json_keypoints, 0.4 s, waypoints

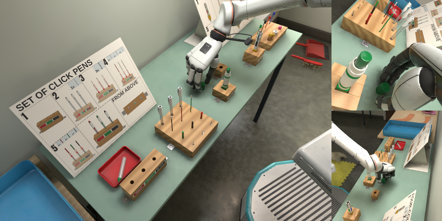R 620 297 30, 0 1 -100, -17 99 1, 32, tips 21 40 176, 34 93 178, 9 93 178, -14 57 94, -30 56 85. Camera 55 743 733, 57 -26 -78, -47 -88 -5
{"arm": {"points": [619.5, 296.1, 150.4, 624.2, 271.1, 30.2, 615.2, 322.5, 30.5], "thumb": [21.3, 39.7, 176.4], "index": [33.9, 93.3, 178.4], "middle": [9.0, 93.2, 177.8], "ring": [-13.9, 56.6, 94.1], "little": [-30.4, 55.5, 84.6]}}

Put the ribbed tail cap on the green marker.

{"arm": {"points": [619.6, 296.0, 150.4, 623.0, 278.5, 30.3, 616.6, 315.1, 30.5], "thumb": [21.4, 46.7, 176.4], "index": [34.0, 82.9, 178.4], "middle": [9.0, 84.7, 177.9], "ring": [-13.9, 56.7, 93.7], "little": [-30.2, 55.1, 84.2]}}
